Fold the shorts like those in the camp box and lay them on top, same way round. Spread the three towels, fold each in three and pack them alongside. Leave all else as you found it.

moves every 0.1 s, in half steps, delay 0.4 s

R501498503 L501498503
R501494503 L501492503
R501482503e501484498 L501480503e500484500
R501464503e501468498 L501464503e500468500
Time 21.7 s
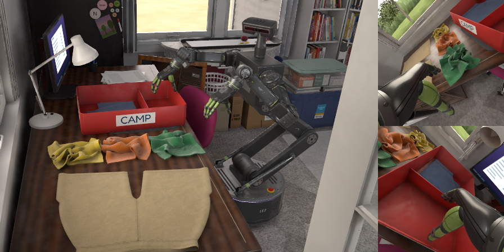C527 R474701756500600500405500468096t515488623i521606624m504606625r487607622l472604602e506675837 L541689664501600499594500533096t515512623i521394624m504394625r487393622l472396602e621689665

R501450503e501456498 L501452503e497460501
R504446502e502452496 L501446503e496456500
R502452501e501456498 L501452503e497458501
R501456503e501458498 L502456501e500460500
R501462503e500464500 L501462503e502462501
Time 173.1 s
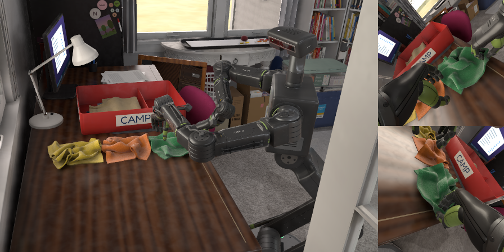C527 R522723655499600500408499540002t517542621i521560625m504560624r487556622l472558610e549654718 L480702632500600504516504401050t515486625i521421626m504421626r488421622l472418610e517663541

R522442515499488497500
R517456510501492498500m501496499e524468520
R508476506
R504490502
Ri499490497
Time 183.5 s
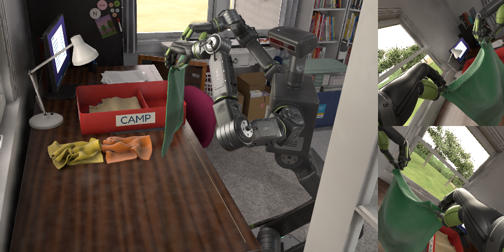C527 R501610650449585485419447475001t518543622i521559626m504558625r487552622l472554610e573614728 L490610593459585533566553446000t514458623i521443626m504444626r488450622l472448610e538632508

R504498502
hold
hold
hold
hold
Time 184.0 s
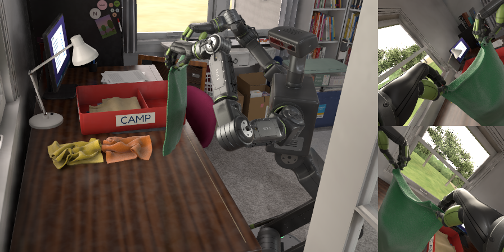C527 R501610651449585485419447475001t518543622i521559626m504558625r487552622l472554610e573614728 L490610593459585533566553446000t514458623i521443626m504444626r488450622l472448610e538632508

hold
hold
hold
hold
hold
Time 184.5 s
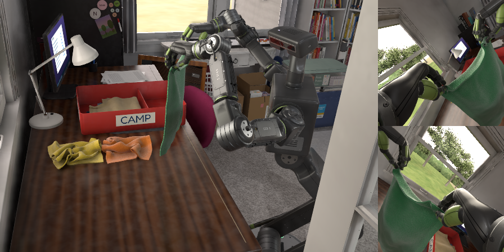C527 R501610651449585485419447475001t518543622i521559626m504558625r487552622l472554610e573614728 L490610593459585533566553446000t514458623i521443626m504444626r488450622l472448610e538632508

hold
hold
hold
hold
hold
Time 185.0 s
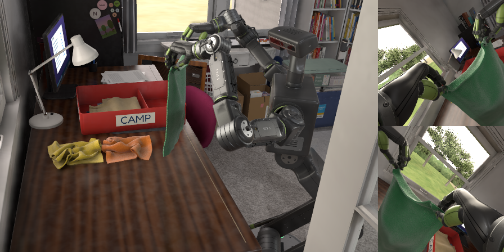C527 R501610651449585485419447475001t518543622i521559626m504558625r487552622l472554610e573614728 L490610593459585533566553446000t514458623i521443626m504444626r488450622l472448610e538632508

hold
hold
hold
hold
hold
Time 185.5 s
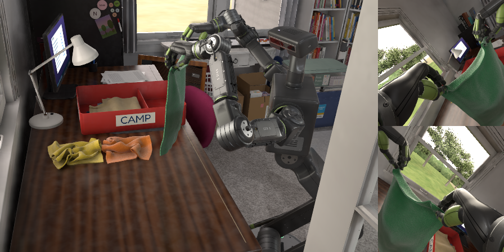C527 R501610651449585485419447475001t518543622i521559626m504558625r487552622l472554610e573614728 L490610593459585533566553446000t514458623i521443626m504444626r488450622l472448610e538632508

hold
hold
hold
hold
hold
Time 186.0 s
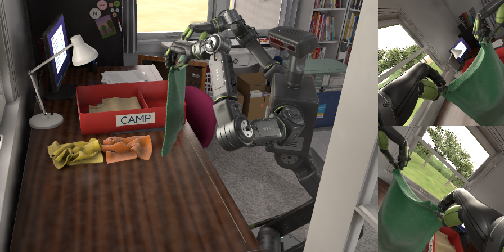C527 R501610651449585485419447475001t518543622i521559626m504558625r487552622l472554610e573614728 L490610593459585533566553446000t514458623i521443626m504444626r488450622l472448610e538632508

hold
hold
hold
hold
hold
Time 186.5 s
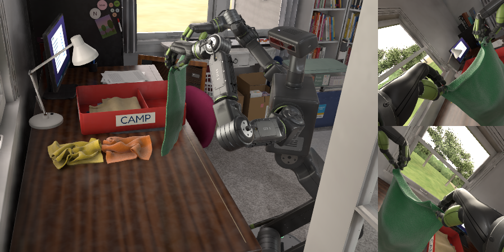C527 R501610651449585485419447475001t518543622i521559626m504558625r487552622l472554610e573614728 L490610593459585533566553446000t514458623i521443626m504444626r488450622l472448610e538632508

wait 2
B500500502
B500500512
B501500527
B501500542
L503498499 B501501554
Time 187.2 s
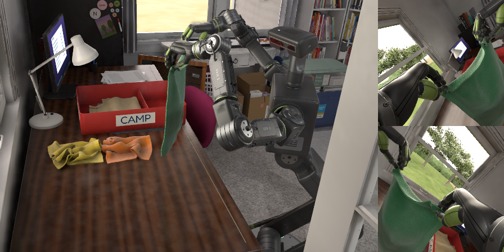C527 R501610651449585485419447475001t518543622i521559626m504558625r487552622l472554610e573614728 L490610592459585533566553446000t514458623i521443626m504444626r488450622l472448610e538632508

B501501563
B502501569
B502501571
B502501570
B501500564
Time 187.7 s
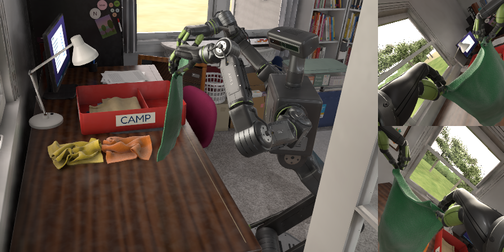C527 R496610632453585476424447462001t518543622i521559626m504558625r487552622l472554610e555614720 L495610573454585526574553458000t514458623i521443626m504444626r488450622l472448610e556632497

B501500555
B501500543
B501500529
B500500514
hold
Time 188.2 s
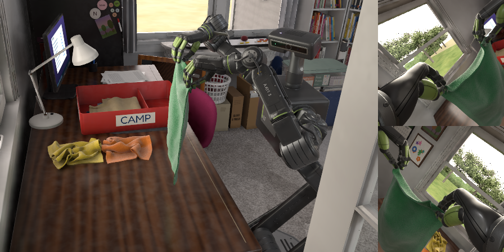C527 R495610605459585466435447446001t519543622i521559626m504558625r487552622l472554610e533614705 L507610547450585515582553476000t514458623i521443626m504444626r488450622l472448610e581632488

hold
hold
hold
hold
hold
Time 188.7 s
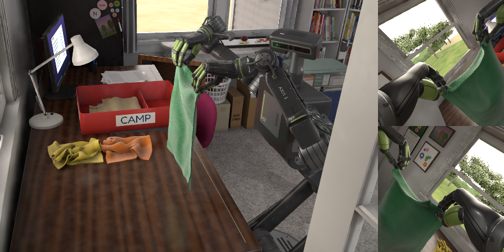C527 R496610596462585464439447441001t519543622i521559626m504558625r487552622l472554610e525614698 L512610539449585511583553482000t514458623i521443626m504444626r488450622l472448610e593632486

hold
hold
hold
hold
hold
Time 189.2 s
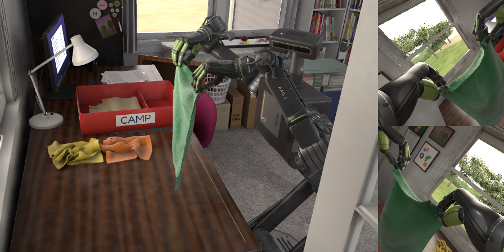C527 R496610596462585463439447441001t519543622i521559626m504558625r487552622l472554610e525614698 L512610539449585511583553482000t514458623i521443626m504444626r488450622l472448610e593632486

R488500501499502502500 L488500501499498502500
R471502502 L471504500501498503500
R453508502497504503500 L453508500500496504500
R438510500496506505500 L438510500501494507500
R423514500495506506500 L425512500501492507500
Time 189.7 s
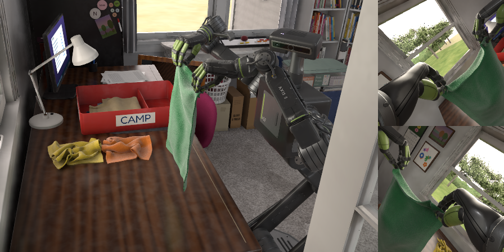C527 R495610596462585463439447441001t519543622i521559626m504558625r487552622l472554610e525614698 L511610539448585511583553482000t514458623i521443626m504444626r488450622l472448610e593632486

R415516498494508508500e484524492 L415514498500490509500
R413518497492508507500e485520489 L414518495502490510500
R417518494492508507500 L417518493502490510500
R422518492494508508500 L423520491499490511500
R425518490494510508500 L426520488499490511500e468512516
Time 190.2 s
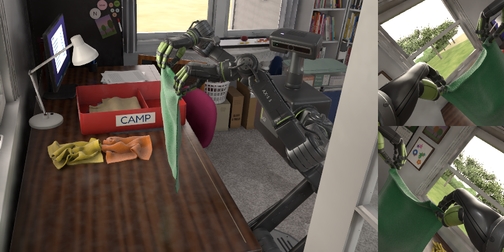C527 R476613596456582463438442447001t519543622i521559626m504558625r487552622l472554610e521620696 L492613538443582508581557487000t514458623i521443626m504444626r488450622l472448610e583634489

R425520485495508506500 L429520482502492510500e467512518
R426522483495506506500 L428520480501494507500e467514520
R425522481495506506500 L424522478501494507500e462514524
R423522480496506505500 L424522478499494506500
R431524481497506505500 L434526480499494506500
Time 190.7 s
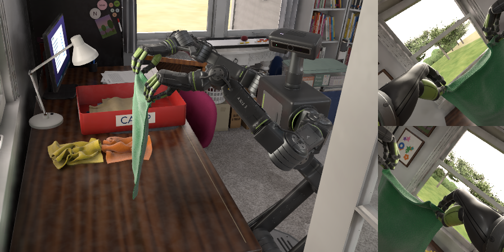C527 R456619594449577462438437454001t519543622i521559626m504558625r487552622l472554610e517624692 L472618535437577504577564494000t514458623i521443626m504444626r488450622l472448610e575637493

R443524485497506505500 L444524483499494506500
R465524490496504505500 L464524488499496506500
R485524495e492512488 L485522495500496504500
R501524503500502500500t499513495 L504524502500498500500
R515522507503500497500 L515524505500500496500
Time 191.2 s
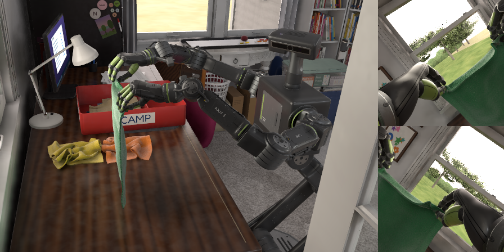C527 R434626588443574463438432460001t518543622i521559626m504558625r487552622l472554610e511631679 L451626529433574501574567498000t514458623i521443626m504444626r488450622l472448610e564641500

R523526508505498494500 L522528506500502491500
R527528508506496492500 L525528507500504491500
R535532510507496490500 L534530512501506489500
R541532512508494488500 L541530512500506487500
R547532513508494488500 L547530513499506484500
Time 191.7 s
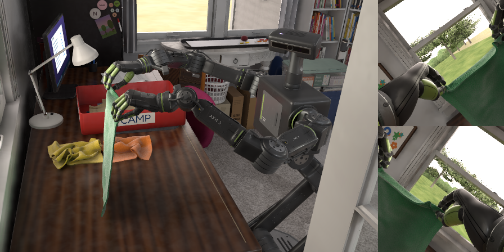C527 R433633588444574464438433460001t518543622i521559626m504558625r487552622l472554610e511633680 L450633528433574500574567499000t514458623i521443626m504444626r488450622l472448610e564644500

R550534516508494488500 L551534515498506486500e527502480
R551540517510494489500 L552538516500506487500e530504479
R552542516509492491500 L552542516500506487500
R552546516507492490500e509508528 L552548516499508488500
R554548516507494490500e509510528 L554550516499508488500
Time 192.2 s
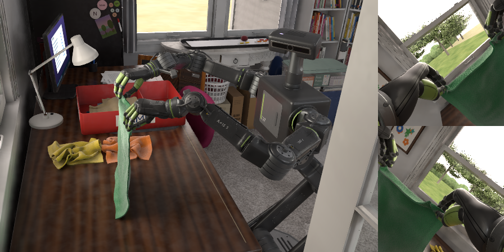C527 R445643591454582467433443452001t519543622i521559626m504558625r487552622l472554610e512635688 L462643532443582503582557494000t514458623i521443626m504444626r488450622l472448610e570647494

R558552518509494491500e509514528 L558552518499508488500
R560556517509492491500e511512529 L558554518497506488500
R558556518509492491500 L559556516498506486500
R558556518507494490500 L558556518500508487500
R558558518507494490500 L556558517499508488500
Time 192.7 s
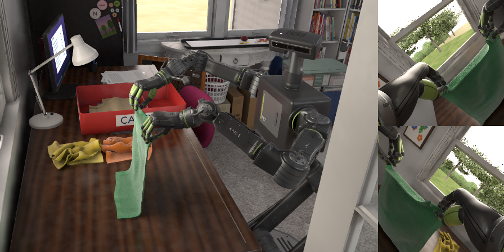C527 R459657595463588470432453444001t519543622i521559626m504558625r487552622l472554610e515638696 L476657536453588506587548488000t514458623i521443626m504444626r488450622l472448610e579650489

R556558517509492491500 L556558517499506488500
R554560516509492491500 L554558516497506488500
R553560514509492491500 L552560516497508488500
R551560515509492491500 L552562516497510488500
R551562515508492493500e507514514 L552564516497510488500e526508492
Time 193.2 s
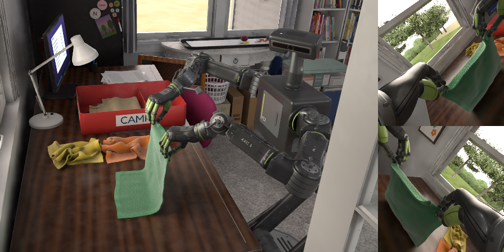C527 R475673600473593475432463436001t519542622i521559626m504558625r487552622l472554610e518643703 L492673541463593507591537482000t514459623i521443626m504444626r488450622l472448610e588655485

R551564515510490493500 L550564516496508489500
R551566515510490492500 L549564514496508489500
R549566514509492491500 L548564516497510488500
R549564514508492493500 L546564515497510488500
R546562515510490493500 L546562515496508489500
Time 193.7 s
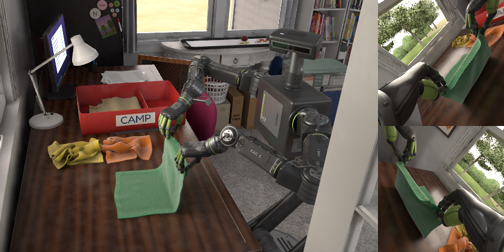C527 R489691604481596481435473429001t519542622i521559626m504557625r487552622l472554610e520648707 L506691545474596506593527474000t514459623i521443626m504444625r488450622l472448610e596658482

R546558515510490493500m500495498 L547560513496508489500
R545554512508492493500 L547556513496508489500
R545550512508492493500e501512503 L544550514498508490500
R542546513507492494500 L542546513497508492500
R542542513506494496500 L542542513497506492500
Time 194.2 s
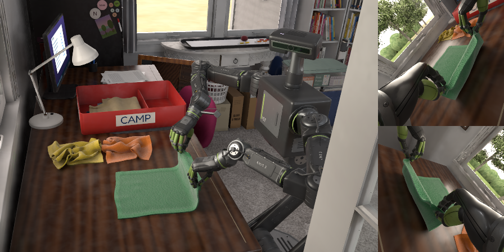C527 R501707607489599487439483422001t519542623i521559626m504557625r487552622l472554610e521654709 L518707548484599505593517467000t514459623i521443626m504445625r488450622l472448610e600662482

R542542513506496496500 L542542513497506492500
R539536511506494496500 L541538512496506494500
R533530509504494495500 L533530511498504495500
R530524507504496495500 L527524508498504495500
R522516506503498497500 L521516507
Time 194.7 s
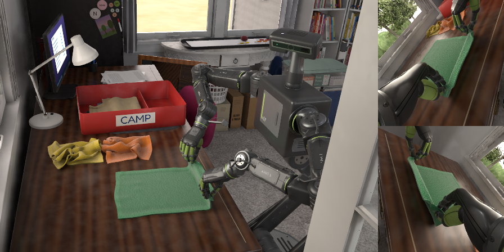C527 R514721611495600493444492417001t519542623i521559626m504557625r487552622l472554610e521660709 L531721552493600503591508460000t515459623i521443626m504445625r488450622l472448610e604666482

R514510504503498499500 L515510505499502497500
R507506503
hold
L502500501
hold
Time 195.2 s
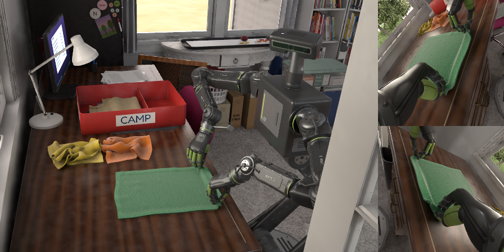C527 R520727612498600497447496415001t519542623i521559626m504557625r487552622l472554610e522663709 L537727554496600502590504457000t515459623i521443626m504445625r488450622l472448610e606668482

hold
hold
hold
L500498500
R500498500
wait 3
R501504503t498512495i499489496m500496498r500501500 L502504501t502488495i499510496m500504498r500499500l500499500
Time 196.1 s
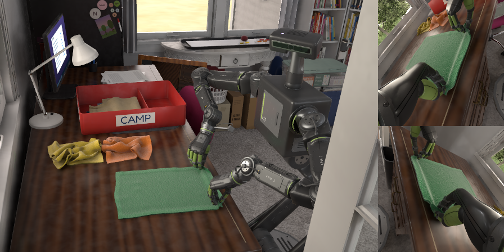C527 R521728613498600497447497415001t519542623i521559626m504557625r487552622l472554610e522664709 L537728554497600502590503456000t515459623i521443626m504445625r488450622l472448610e606669482

R501510503t497503499i500495498m500501500r500505500l500505500 L502510501t501496498i500504498m500500499r500495500l500495500
R502510501t496486501i500508499m500511500r500514500l499514500 L502510501t500513501i500490499m500488500r500484500l499484500
R502506501t496489502i500504500m500506501r500510500l500509500 L500504500t500510501i500493500m500494500r500490500l500492500
Rt496476501i500516500m500516500r500513500l500516500 L500500500t499522502i500481501m500483501r500483500l500486500
Rt498484500i500512500m500511500r500510500l501512500 L502500501m500488500l500490500
Rt499490500i500509500r500510500 Lr500490500l500490500
Rl501504499 Lr500494500l501492499
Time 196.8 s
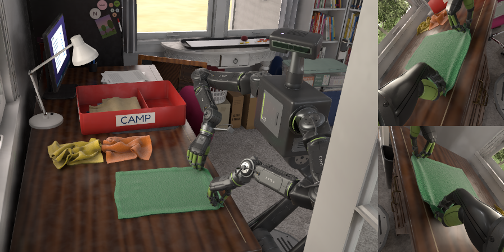C527 R521730613498600497447497415005t518540623i521560625m504559625r487557622l472559610e522665709 L538730554497600502590503456000t516459622i521445625m504442625r488445622l472443610e606669482

Rt501500500
R500498500
hold
hold
R502496501 L502496501
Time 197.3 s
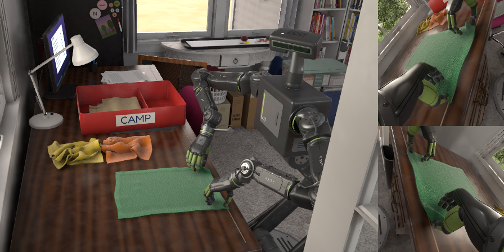C527 R521730613498600497447497415041t514519624i521575625m504575625r487574622l472576610e522665709 L537730553497600502590503456039t515480624i521426626m504426625r488427622l472426610e606670482

hold
R502494501 L502494501
R502492501 L502490501
R502486501 L500486500
R500480500 L500480500
R499472502 L499472502
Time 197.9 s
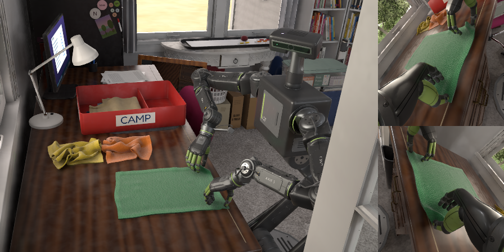C527 R521730613498600497447497415041t515519624i521575626m504575625r487575622l473577609e522665709 L538730553497600502590503456040t514481624i521426626m504425625r488425622l472423609e606669482

R496466500e497474501 L496464500e493480497
R486460496500506500500e493474497 L486460496499496502500
R477456494499510502500e493476492 L476456491499490502500
R459444490499516502500e490468493 L459444488500482500500
R444436487497522501500e489466486 L445434485502478501500
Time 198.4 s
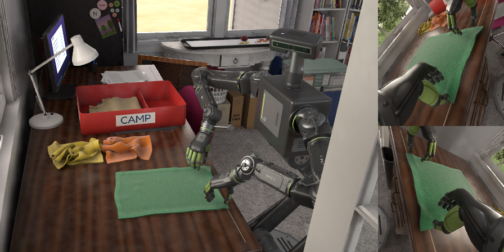C527 R520726613498600497447497415041t515519624i521575626m504575625r487575622l473577609e522663709 L537726553497600502590503456040t514481624i521426626m504425625r488425622l472423609e606668482

R435446488497526501500e487470481 L438446482501476503500
R433466487500526500500 L433466482499476502500
R430484485500524500500 L429484482499476502500
R426494483499524502500 L427494481500476500500
R423498484499524502500 L423498482500478500500
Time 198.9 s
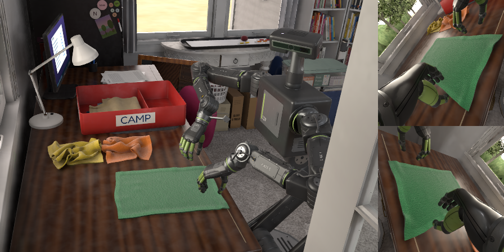C527 R511712610497600496437495422041t515519624i521575626m504575625r487575622l473577609e520655707 L528712551496600502594504467040t514481624i521426626m504425625r488425622l472423609e600663482

R422498483500524500500 L419496484499478502500
R417498484500524500500e481498460 L416498485499478502500e441498528
R415498483499524502500e481494456 L412498486499478502500
R413498484499524502500 L410498485499478502500
R413498484499524502500 L412498486499478502500
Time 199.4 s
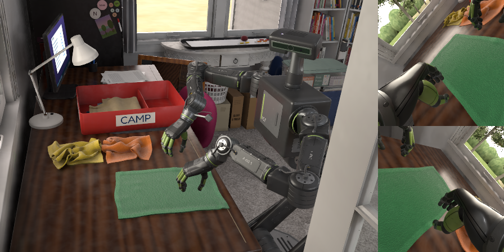C527 R489708606496600497420495440041t515519624i521575626m504575625r487575622l473577609e514653697 L506708545496600501599504491040t514481624i521426626m504425625r488425622l472423609e584664487

R427496486499520502500 L425496490499482502500
R449496492499514502500 L445496494499486502500
R475498497 L473496496
L494496499
R503496499
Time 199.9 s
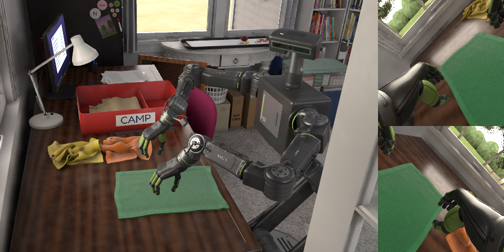C527 R467708602496600498409495458041t515519624i521575626m504575625r487575622l473577609e510653688 L484708541495600500599505509040t514481624i521426626m504425625r488425622l472423609e571664495

L502498501
R500498500500502500500t500499501i500501500m500501501r500502500l500502500 L498500499t501502500i500498500m500499500r500498500l500498500
R487502500500504500500 L483502499
R474506499501506498500t500499500m500501500 L466506497501500498500l500499500
R461514499501508498500 L447514495
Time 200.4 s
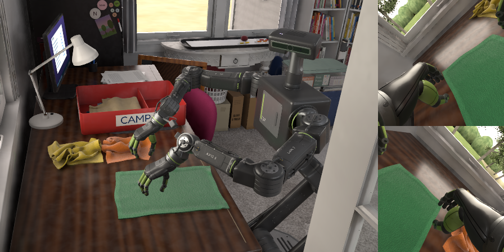C527 R460708600495600498407495464041t515519624i521575626m504575625r487575622l473577609e509653683 L477708540495600499599505516040t514481624i521426626m504425625r488425622l472423609e566664499

R453522498501512498500e492508461 L437522493501500498500
R452532495501514498500e493512457 L437530493499500497500
R455536492501512498500 L446536493
R464544492501510498500 L456544491500500500500
R469546490500506500500 L467550489
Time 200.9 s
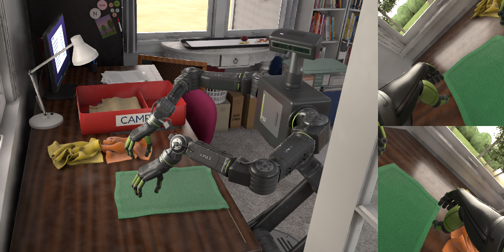C527 R455710600496600498405496468043t515518624i521576626m504576625r487576622l473578609e509654680 L469710539496600500599504516043t515482624i521424626m504424625r488423622l472422609e561665503

R479544493 L477544492
R486536496 L487534494
R494518499 L496520498
hold
hold
